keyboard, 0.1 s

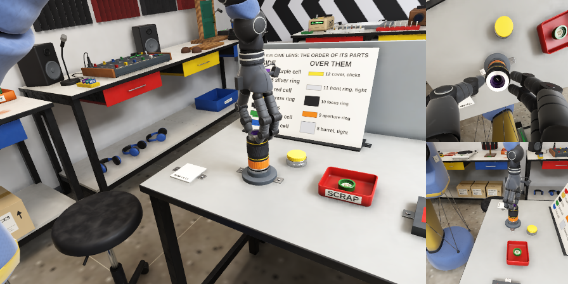R 77 325 732, 0 100 -1, 47 0 -88, 50, tips 0 -37 176, 15 36 178, -15 35 178. Camera 468, -5 43 90, 99 12 0

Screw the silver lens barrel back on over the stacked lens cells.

> q11
